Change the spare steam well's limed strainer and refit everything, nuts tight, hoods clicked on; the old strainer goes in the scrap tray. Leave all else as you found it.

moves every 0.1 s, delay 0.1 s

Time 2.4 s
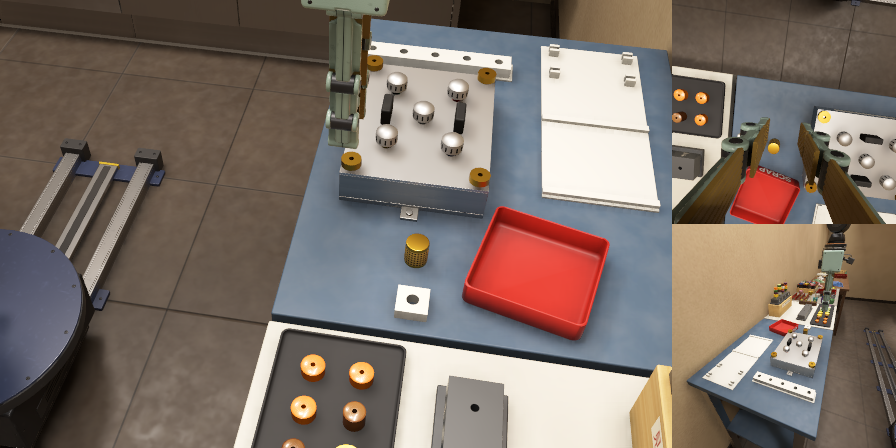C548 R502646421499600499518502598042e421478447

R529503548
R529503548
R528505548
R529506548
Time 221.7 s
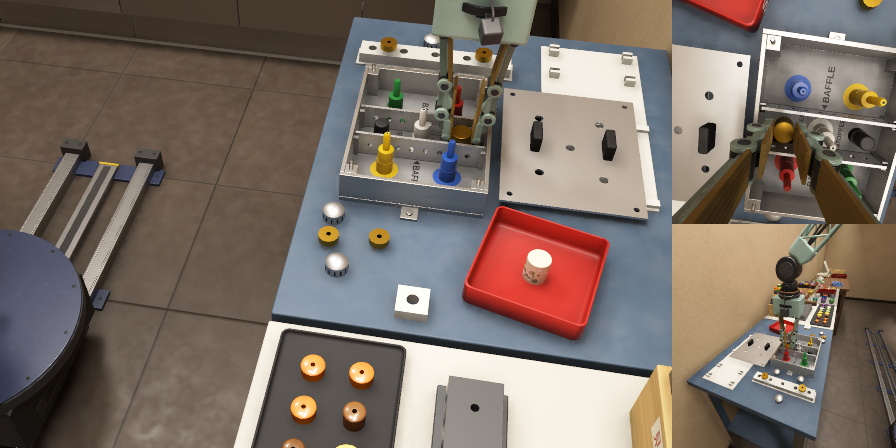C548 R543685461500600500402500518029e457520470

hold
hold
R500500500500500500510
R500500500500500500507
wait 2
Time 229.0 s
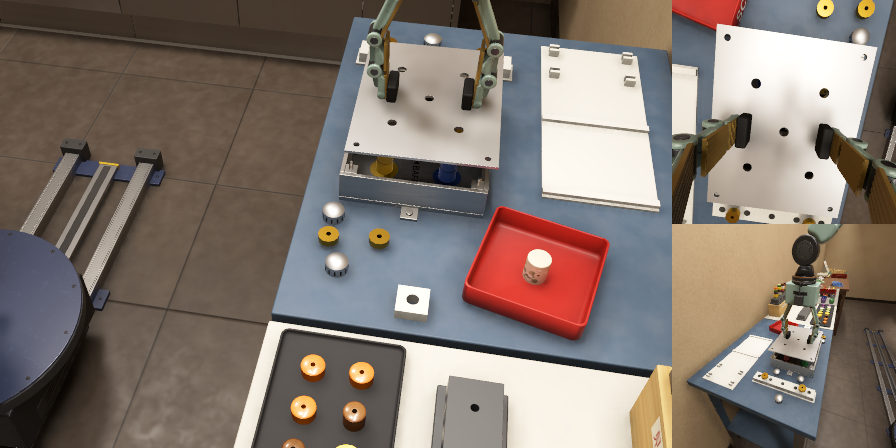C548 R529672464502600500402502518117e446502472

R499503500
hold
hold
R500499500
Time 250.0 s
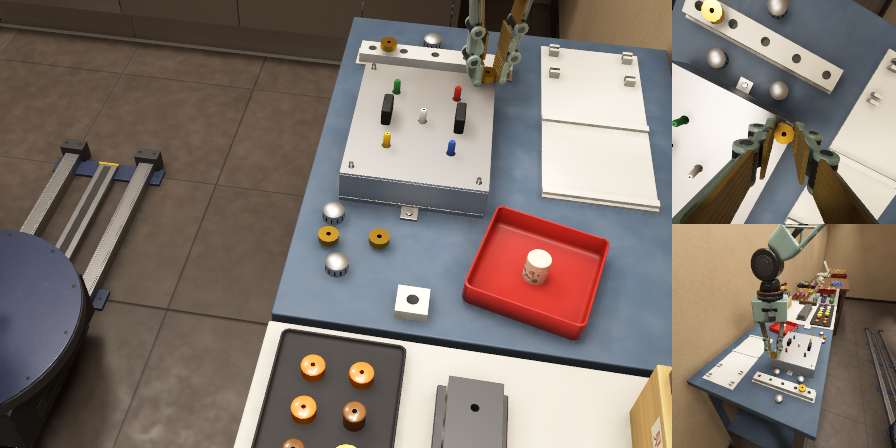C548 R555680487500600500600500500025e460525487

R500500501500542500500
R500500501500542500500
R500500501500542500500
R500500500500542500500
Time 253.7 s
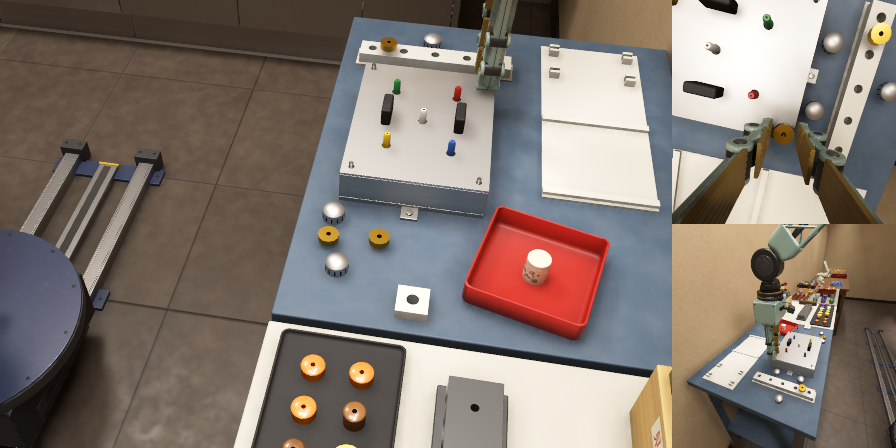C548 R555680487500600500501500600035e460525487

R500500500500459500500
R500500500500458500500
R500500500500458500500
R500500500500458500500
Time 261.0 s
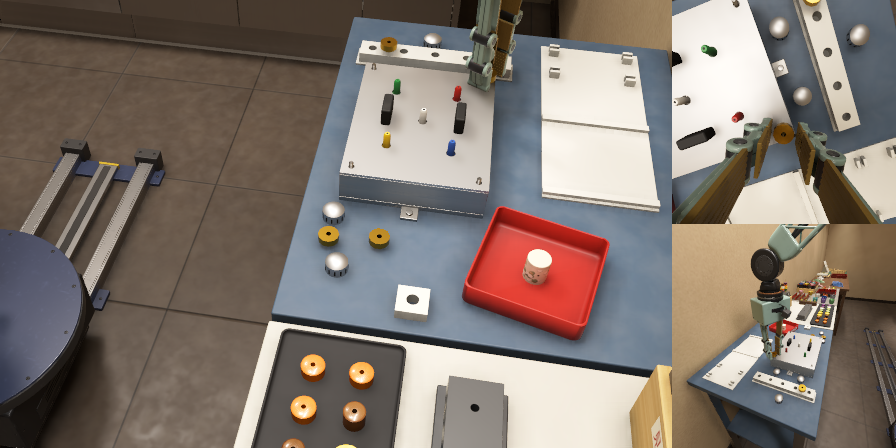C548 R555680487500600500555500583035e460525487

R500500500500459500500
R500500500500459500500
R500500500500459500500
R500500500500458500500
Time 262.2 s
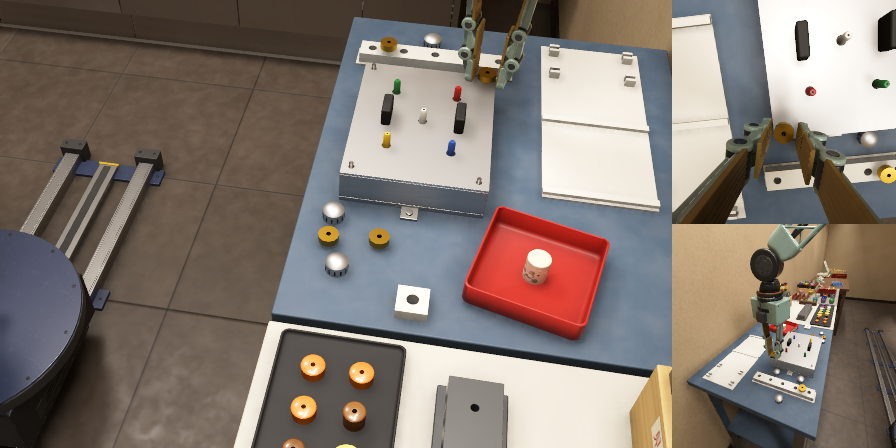C548 R555680487500600500406500534035e460525487

R500500500500458500500
R500500500500459500500
R500500500500459500500
R500500500500459500500
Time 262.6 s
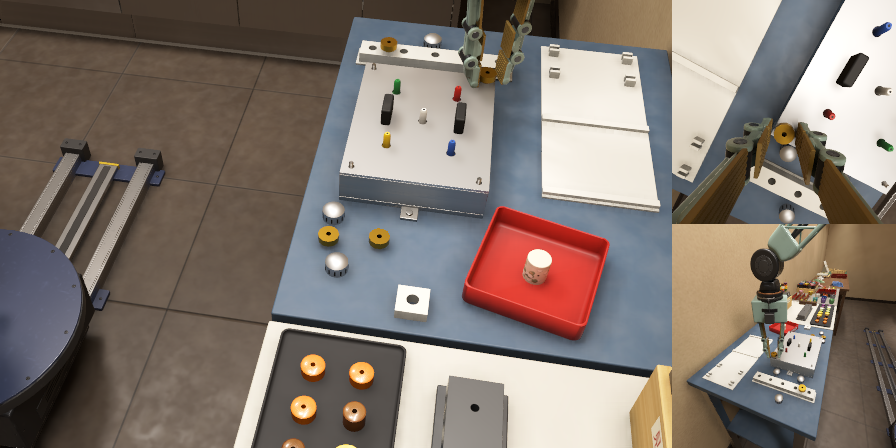C548 R555680487500600500403500475035e460525487

R500500500500458500500
R500500500500459500500
R500500500500465500479
R500500500500481500500
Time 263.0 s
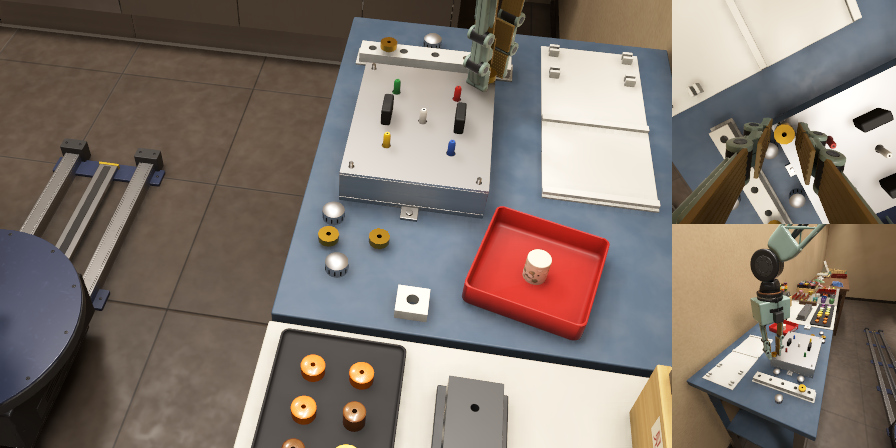C548 R555680487500600500440500420035e460525487

R500500500500494500500
hold
hold
hold
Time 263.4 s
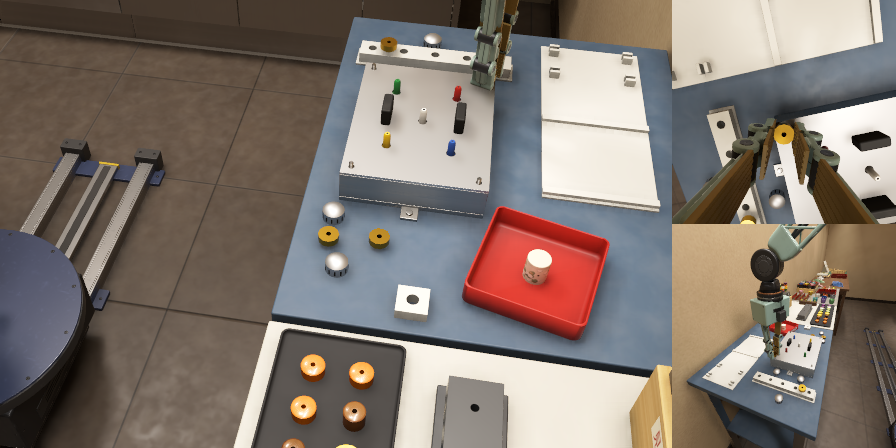C548 R555680487500600500449500414025e460525487

hold
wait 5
R500499500500517500500
R500499500500534500500
R500499500500541500500
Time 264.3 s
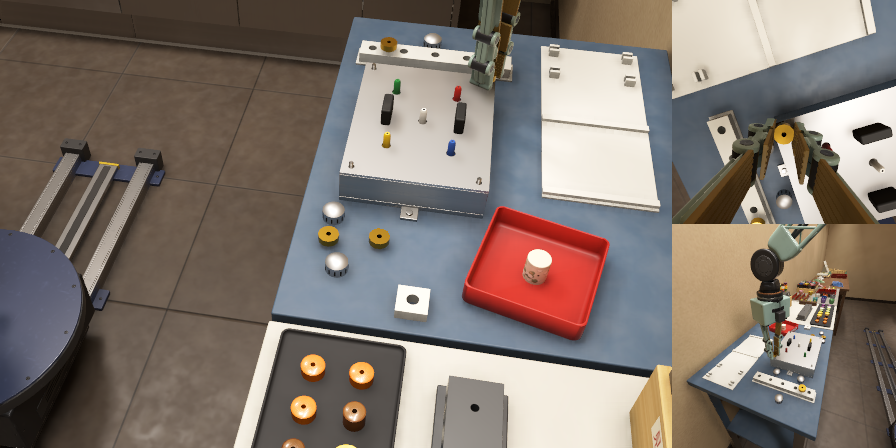C548 R555680487500600500436500423025e460525487

R500499501500541500500
R500499501500541500500
R500499501500541500500
R500499500500541500500
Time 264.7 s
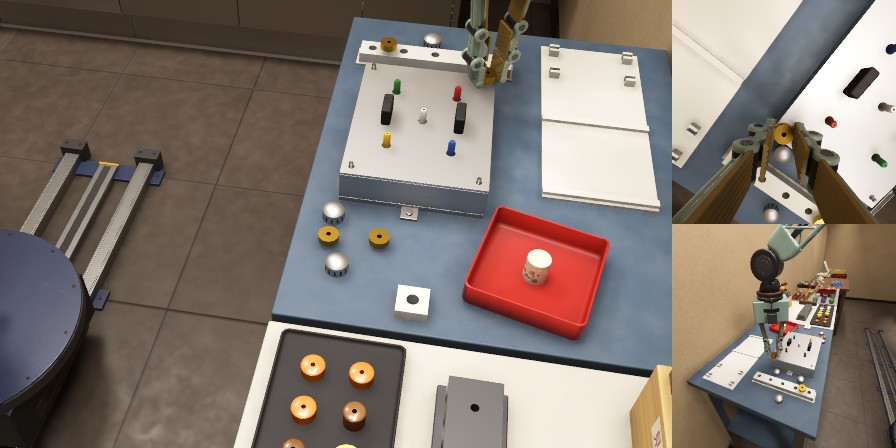C548 R555680487500600500404500473025e460525487

R500499500500541500500
R500499500500542500500
R500499501500542500500
R500499501500541500500
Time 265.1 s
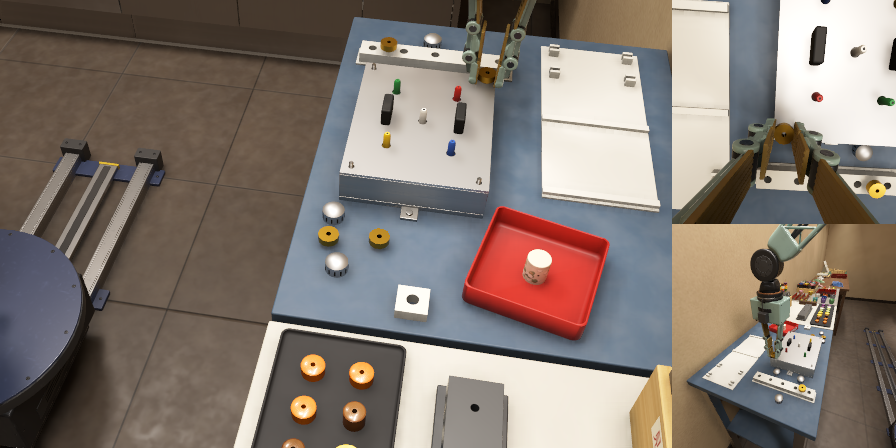C548 R555680487500600500406500533025e460526487

R500499501500541500500
R500499500500541500500
R500499500500541500500
R500499501500541500500
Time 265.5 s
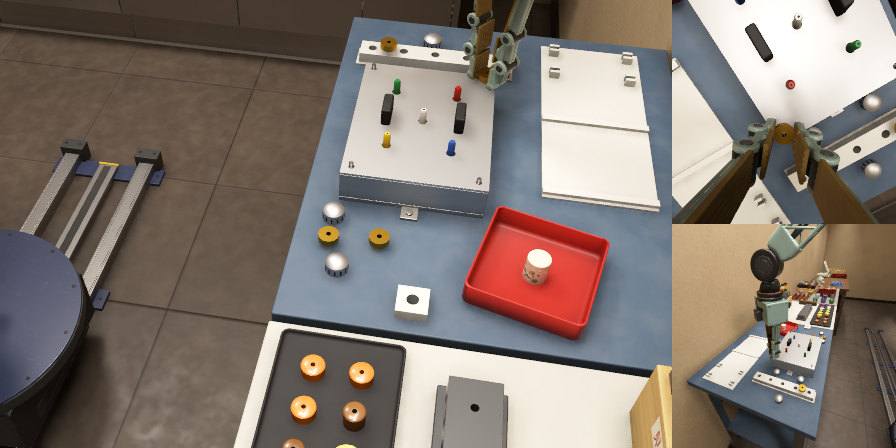C548 R555680487500600500441500580025e460526487

R500499501500541500500
R500499501500542500500
R500499500500541500500
R500499500500541500500
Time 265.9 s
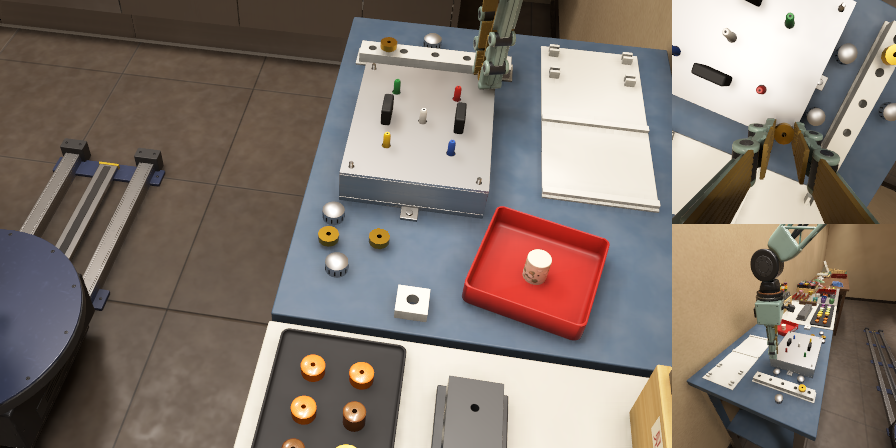C548 R555680487500600500497500600025e460526487

R500499500500541500500
R500499501500541500500
R500499501500541500500
R500499500500542500500
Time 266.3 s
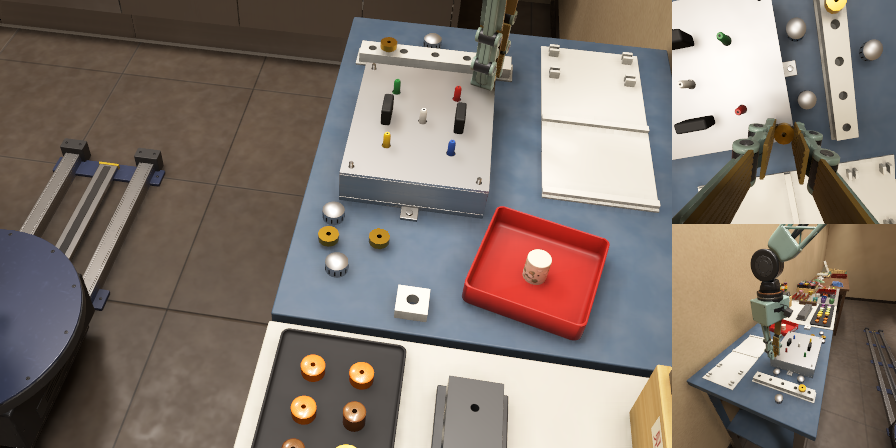C548 R555680487500600500554500584025e460525487

R500499500500542500500
R500499500500541500500
R500499500500541500500
R500499500500541500500
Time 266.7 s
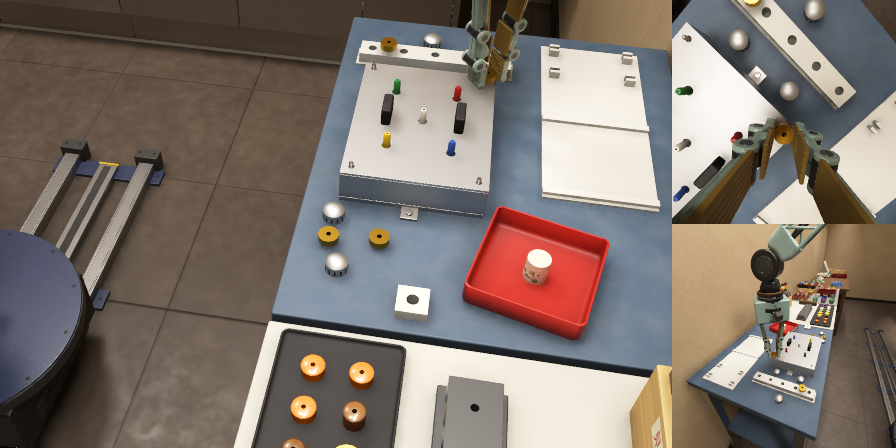C548 R555680487500600500592500538025e460525487

R500499500500541500500
R500499500500541500500
R500499500500541500500
R500499500500541500500
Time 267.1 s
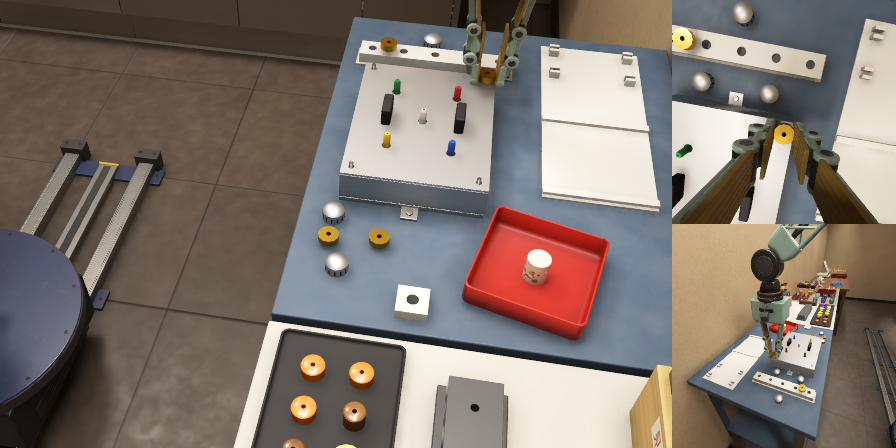C548 R555680487500600500598500479025e460525487

R500499500500541500500
R500499500500542500500
R500499500500542500500
R500499500500541500500
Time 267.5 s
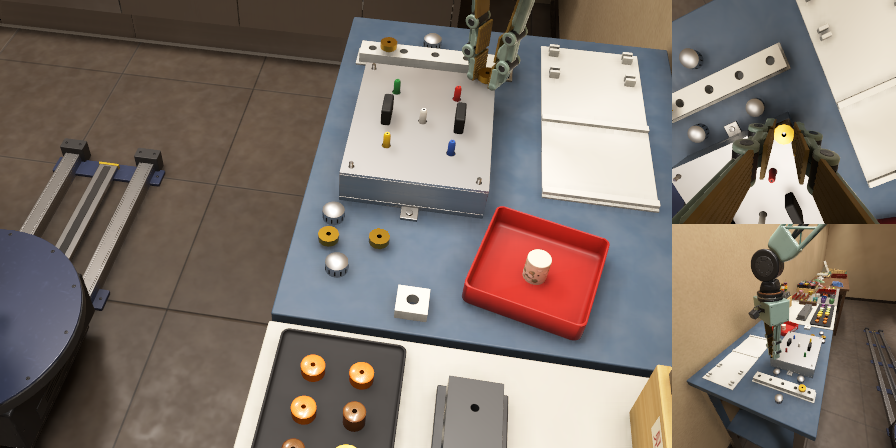C548 R555680487500600500568500427025e460525487

R500499500500541500500
R500499500500531500500
R500499500500515500500
hold
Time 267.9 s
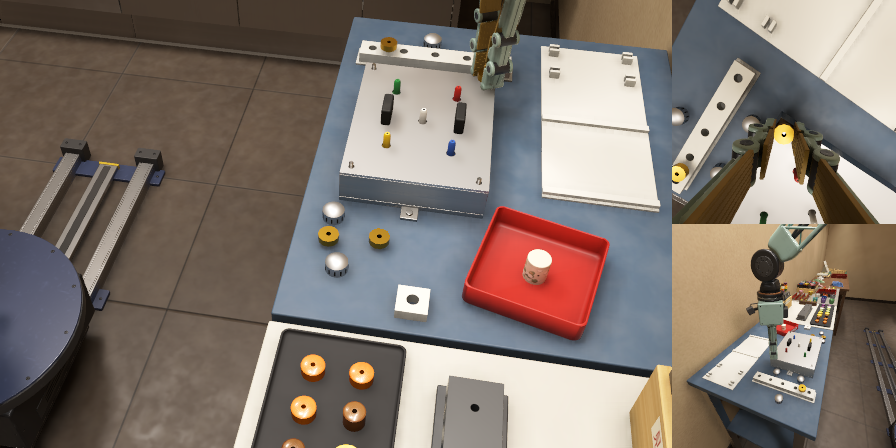C548 R555680487500600500525500403025e460525487

hold
R500499500500499500510
hold
hold
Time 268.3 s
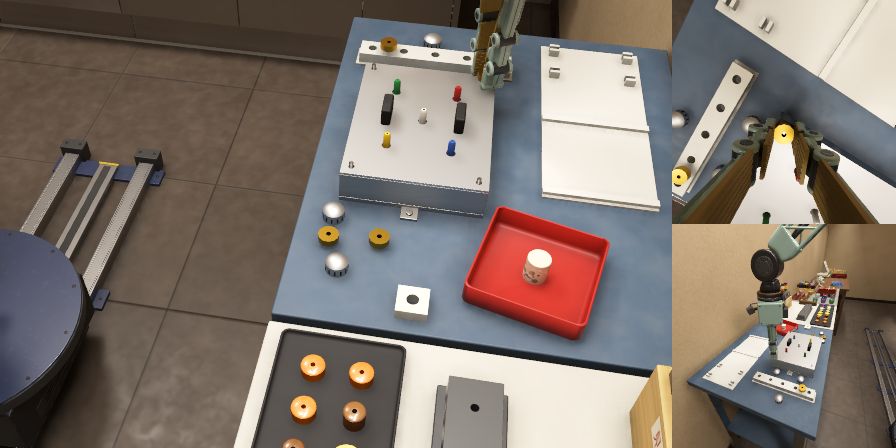C548 R555680487500600500525500403029e460525487

hold
R500500500500497500500
R500500500500482500500
R500500500500467500500
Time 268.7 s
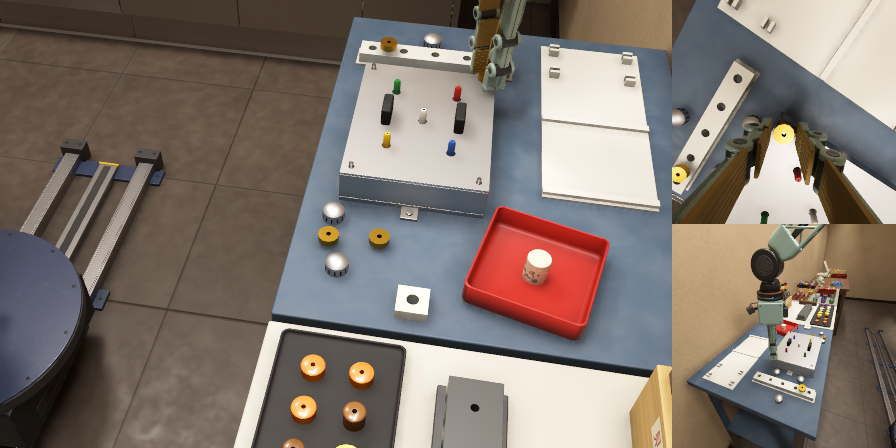C548 R555680487500600500529500404035e460525487

R500501500500460500500
R500500500500458500500
R500500500500459500500
R500500500500459500500
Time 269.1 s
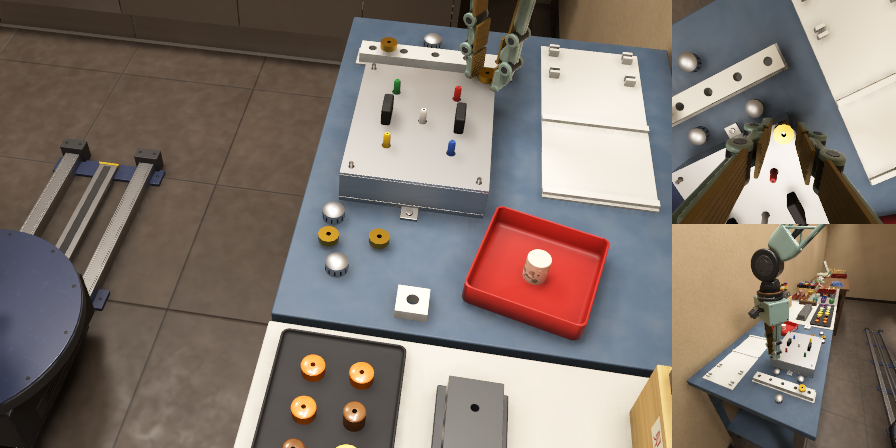C548 R555680487500600500577500436035e460525487

R500500500500458500500
R500500500500458500500
R500500500500459500500
R500500500500459500500
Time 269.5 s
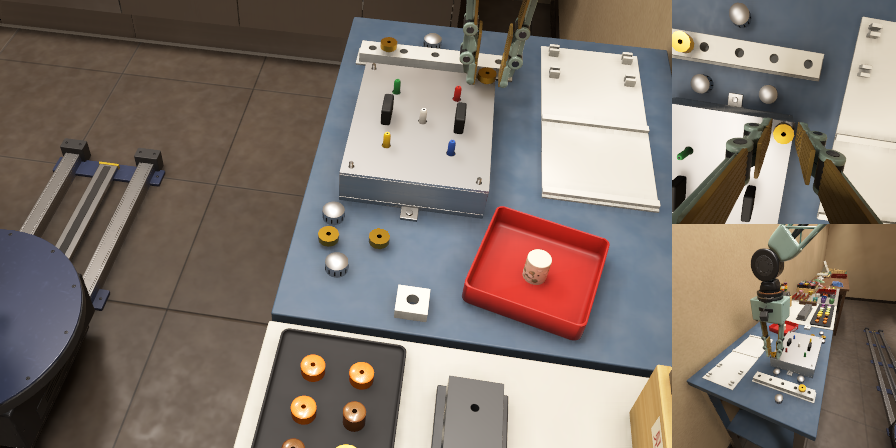C548 R555680487500600500600500491035e460525486

R500500500500459500500
R500500500500459500500
R500500500500459500500
R500500500500459500500
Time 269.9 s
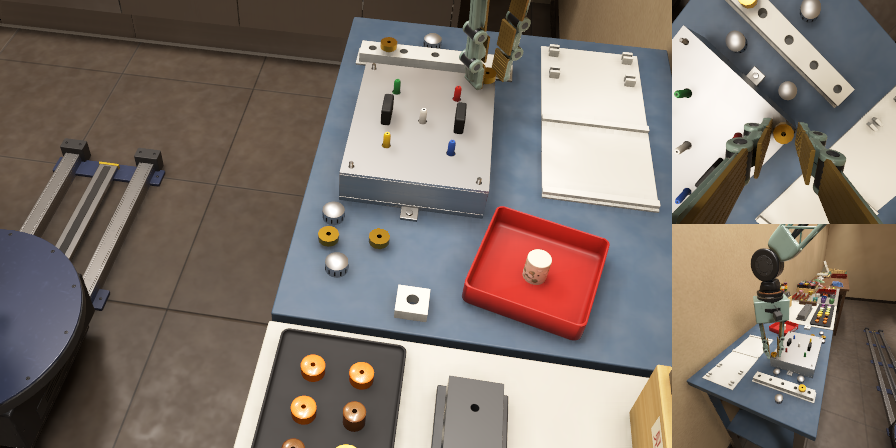C548 R555680487500600500583500555035e460525486

R500500500500458500500
R500500500499459500500
R500500500499459500500
R500500501500459500500
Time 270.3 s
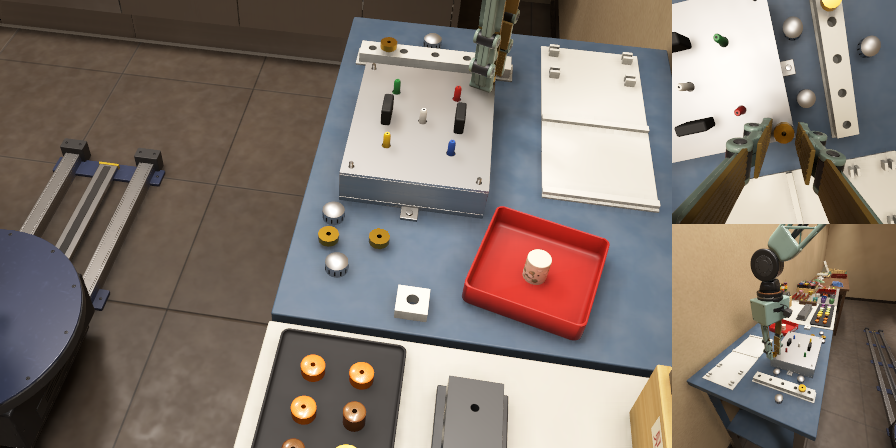C548 R555680487500600500537500593035e460525487

R500500500500459500500
R500500500500459500500
R500500500500459500500
R500500500500459500500
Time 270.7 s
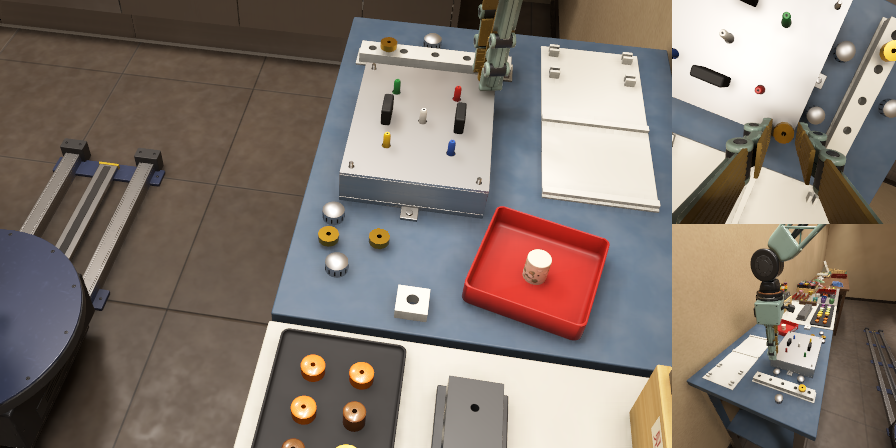C548 R555680487500600500477500597035e460525487

R500500500500459500500
R500500500500459500500
R500500500500459500500
R500500500500459500500
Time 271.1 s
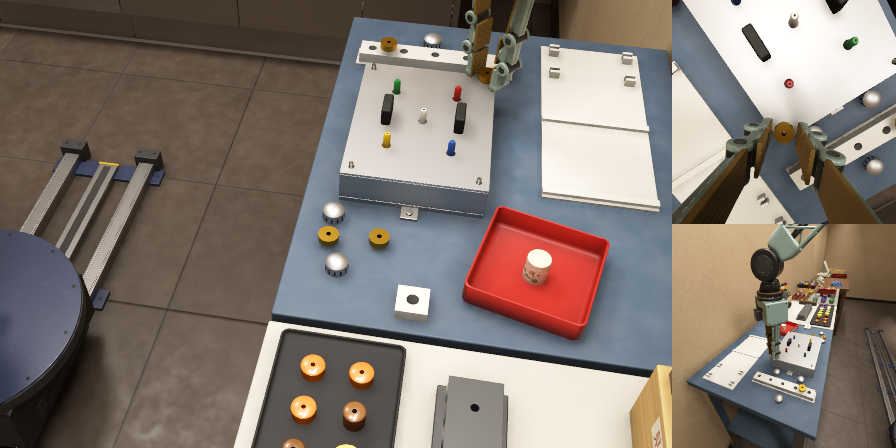C548 R555680487500600500426500568035e460525487

R500500500500458500500
R500500500500458500500
R500500500500459500500
R500500500500459500500
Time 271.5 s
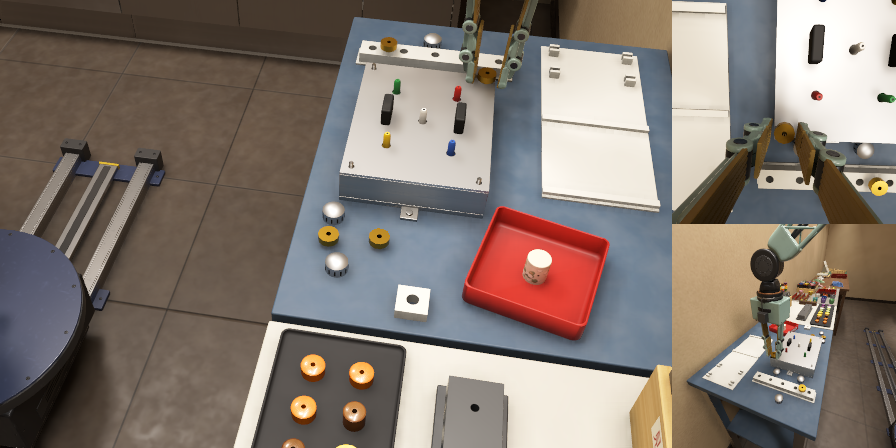C548 R555680487500600500402500521035e460525487

R500500500500459500500
R500500500500459500500
R500500500500459500500
R500500500500459500500
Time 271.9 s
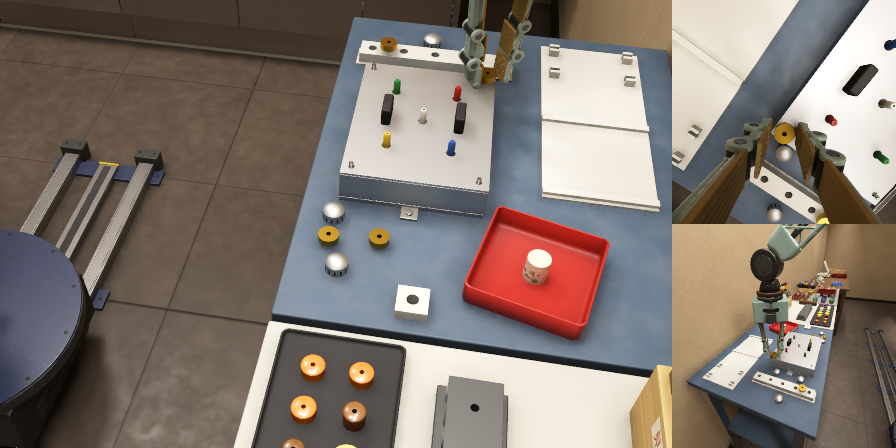C548 R555680487500600500408500462035e460526487

R500500500500459500500
R500500500500459500479
R500500500500471500500
R500500500500487500500
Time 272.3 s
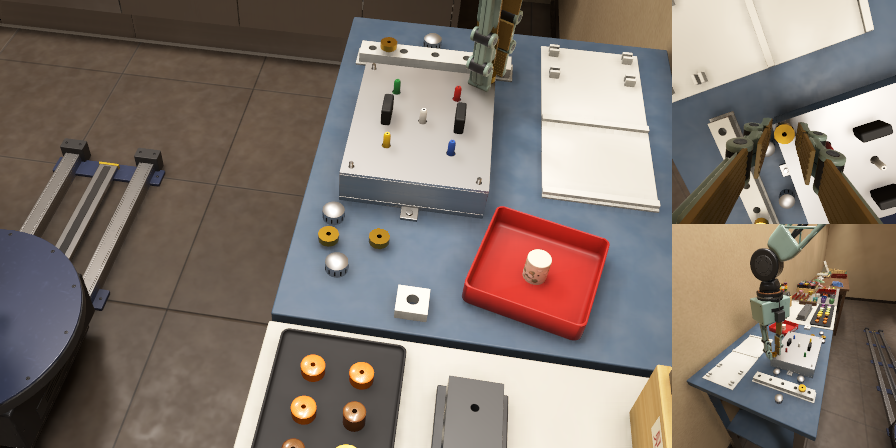C548 R555680487500600500444500417035e460526487

hold
hold
hold
hold
hold
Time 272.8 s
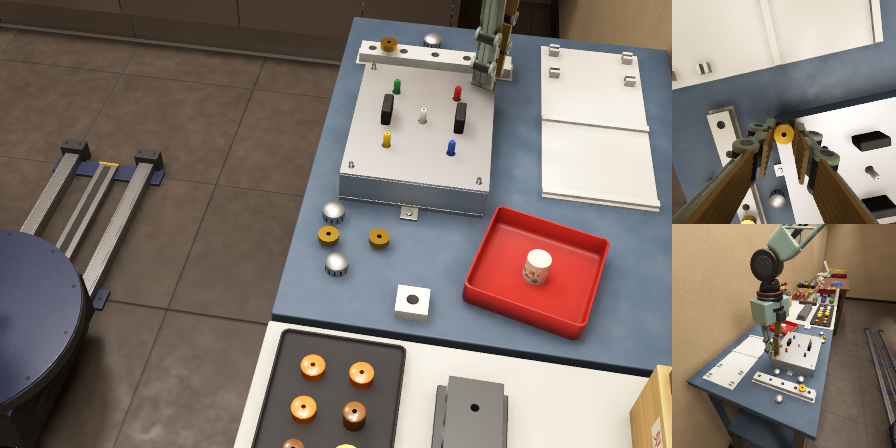C548 R555680487500600500449500414025e460526487

R500499501500517500500
R500500501500534500500
R500500501500542500500
R500500500500542500500
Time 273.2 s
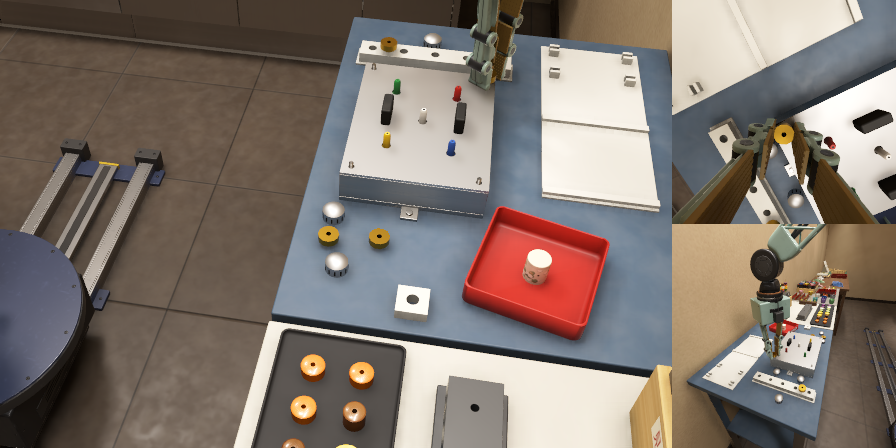C548 R555680487500600500425500434025e460526487

R500500500500542500500
R500499501500543500500
R500499501500543500500
R500500501500542500500
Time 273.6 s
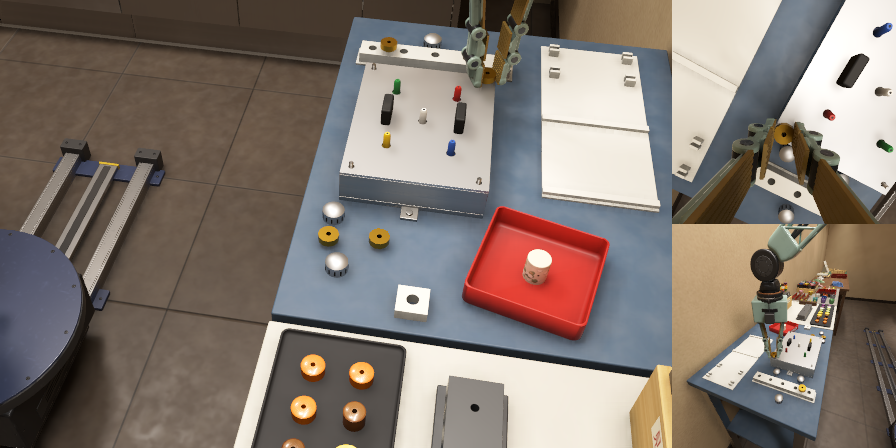C548 R555680487500600500401500489025e460526486

R500500501500542500500
R500500501500542500500
R500500501500542500500
R500500501500542500500
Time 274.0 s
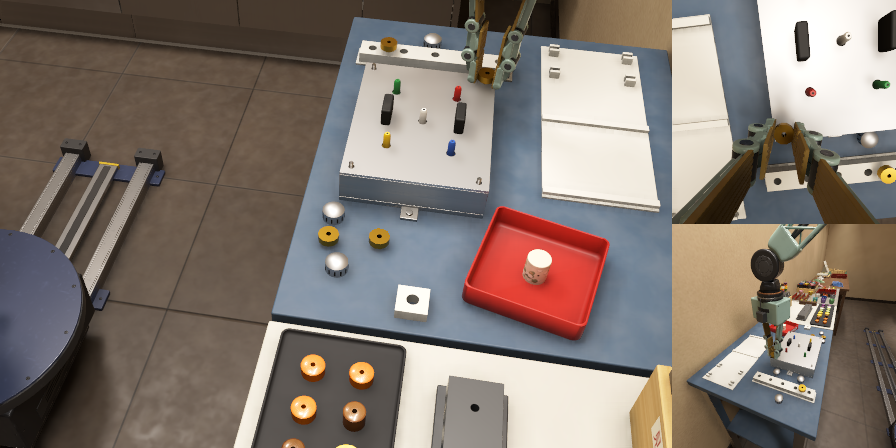C548 R555680487500600500412500548025e460526486

R500500501500542500500
R501500501500542500500
R501500501500542500500
R501500501500542500500
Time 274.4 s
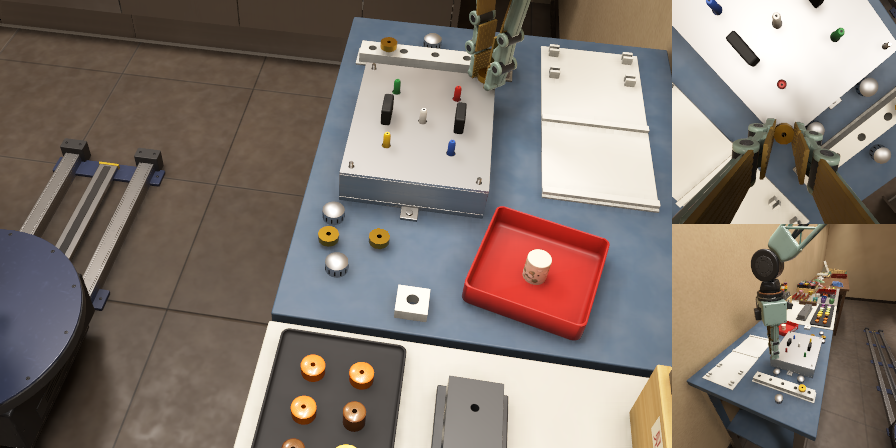C548 R555680487500600500456500590025e460525486

R501500501500542500500
R501500501500542500500
R501500501500543500500
R501500500500542500500
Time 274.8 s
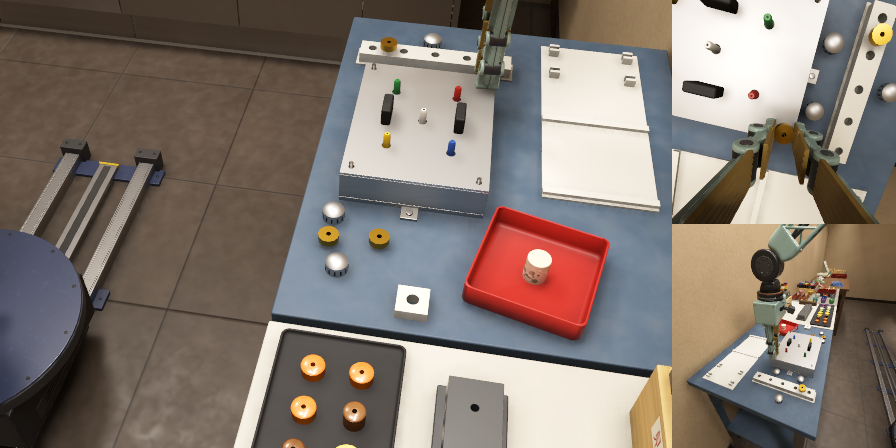C548 R555680487500600500523500597025e460525487

R501500500500542500500
R501500500500542500500
R501500501500542500500
R501500501500542500500
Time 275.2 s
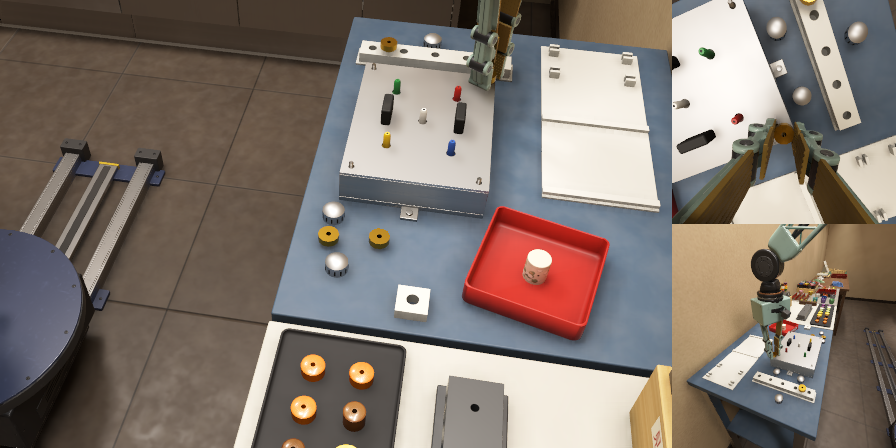C548 R555680487500600500574500567025e460525487

R501500500500543500500
R500499500500541500500
R500500500500533500500
R500500500500523500500
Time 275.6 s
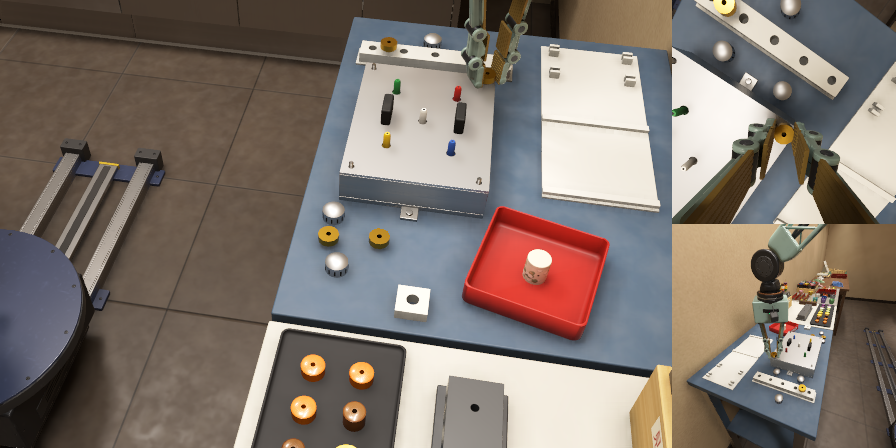C548 R555680487500600500598500520025e460525487

R500500500500517500500
R500500500500516500500
R500500500500516500500
R500499500500516500500
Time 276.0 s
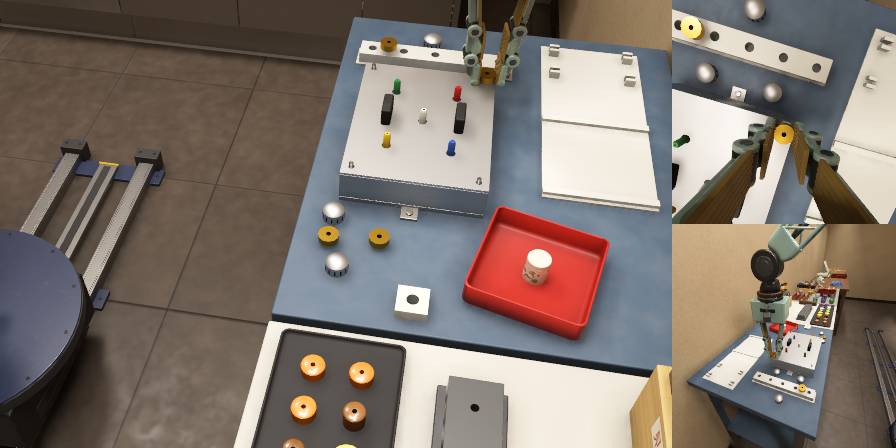C548 R555681487500600500600500494025e460525487

R500499500500517500500
R500499500500517500500
R500499500500516500500
R500499500500517500500
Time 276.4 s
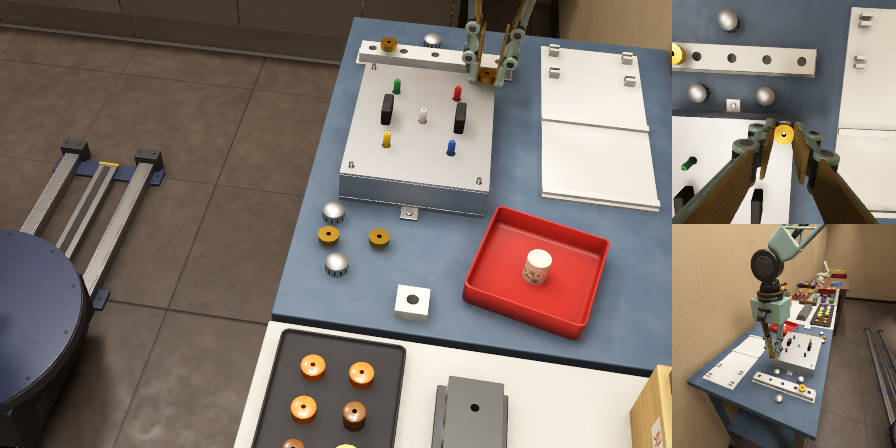C548 R555681487500600500595500468025e460525487

R500500500500517500500
R500500500500517500500
R500500500500514500500
R500500500500510500500
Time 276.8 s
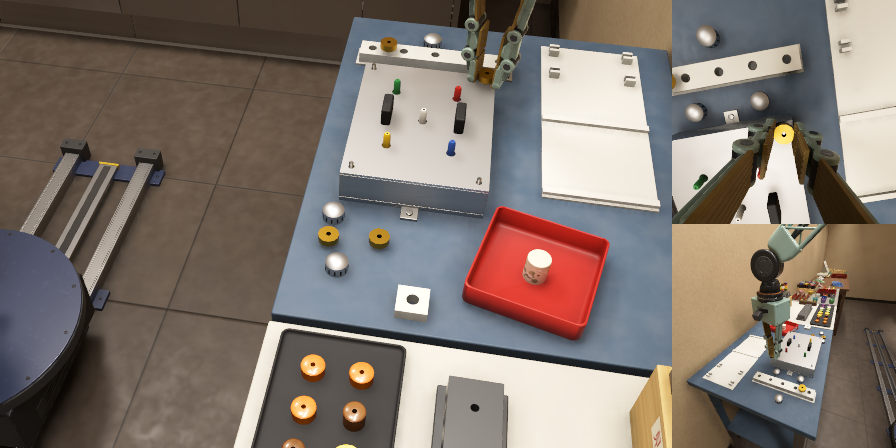C548 R555681487500600500586500449025e460526487

R500500500500498500500
hold
hold
hold
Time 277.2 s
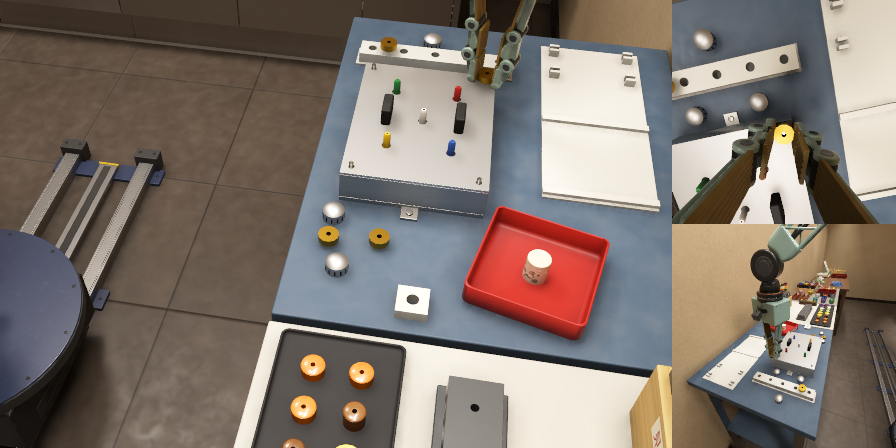C548 R555681487500600500586500449025e460526487

hold
R500500500500499500513
hold
hold
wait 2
